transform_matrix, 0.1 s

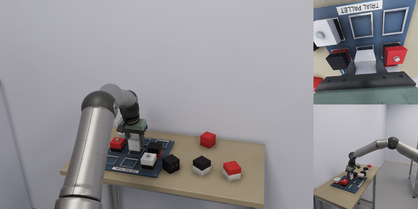R 746 126 59, 20 -1 -98, 4 100 0, 50. Base. Camera -368 -335 775, 87 28 -41, 29 -96 -4
matrix: -0.979 0.038 0.201 0.746 0.037 0.999 -0.006 0.126 -0.201 0.002 -0.980 0.059; gripper: 0.050
base: 0.000 0.000 0.000

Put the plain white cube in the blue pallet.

matrix: -0.979 0.010 0.202 0.746 0.010 1.000 -0.003 0.126 -0.202 0.000 -0.979 0.051; gripper: 0.038
